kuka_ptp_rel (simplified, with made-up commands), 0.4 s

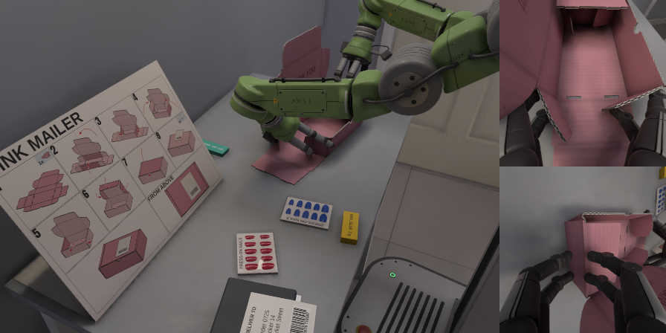R joints 11 -25 48 73 75 -125 -49, 409 -135 73, 1 52 -86, 7 85 52, 21, tips 19 -22 147, 18 14 143, -18 9 141, -18 -22 147. L joints 10 -13 50 41 77 -112 18, 440 92 28, -7 -67 -74, -100 9 1, 126, tips 20 98 133, 18 -58 147, -18 -47 148, -18 52 145. Torso joints 781. Base. Camera 32 894 612, 45 -66 -60, -83 -56 0

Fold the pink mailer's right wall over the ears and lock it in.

R: PTP_REL {A1 0.00, A2 -0.10, A3 0.08, A4 0.04, A5 0.05, A6 -0.04, A7 0.04}
R: GRIP(43.7)
R: SET_index({index_x 0.0, index_y -3.4, index_z -0.7})
R: SET_middle({middle_x 0.0, middle_y 13.0, middle_z 0.8})
L: PTP_REL {A1 -0.05, A2 -0.01, A3 0.01, A4 0.02, A5 -0.02, A6 0.03, A7 0.04}
L: GRIP(124.9)
SET_base({forward 0.0, left 0.1, turn_left 0.05})
